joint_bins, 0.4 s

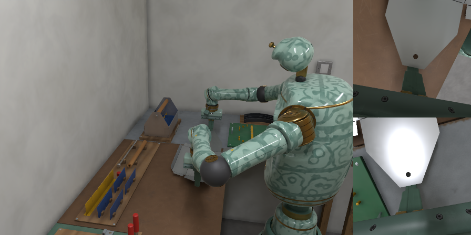R joints 57 55 -54 98 107 -117 -25, 479 -342 51, 0 -1 -100, 99 15 0, 0. L joints 74 49 -83 120 106 -108 24, 397 198 54, 0 1 -100, -99 -16 -1, 0. Torso joints 338. Base. Camera 98 1307 786, 31 -88 -37, -94 -34 1

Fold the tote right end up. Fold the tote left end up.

157 125 114 147 160 103 170 0 158 108 124 127 161 112 156 1 128 128 128 128
